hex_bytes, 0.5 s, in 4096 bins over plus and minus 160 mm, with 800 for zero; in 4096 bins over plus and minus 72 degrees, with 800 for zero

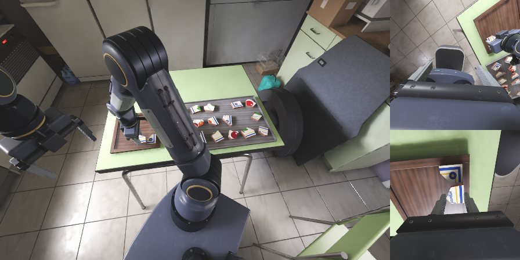R -266 632 387, 0 100 0, 15 0 -99, 44. L -320 368 176, 0 100 0, 49 0 87, 110. Base. Head -60 55. Camera 686, 0 82 57, 100 0 0

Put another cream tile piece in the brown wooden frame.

80680488B800800800B30800800800800800800000800800800800800
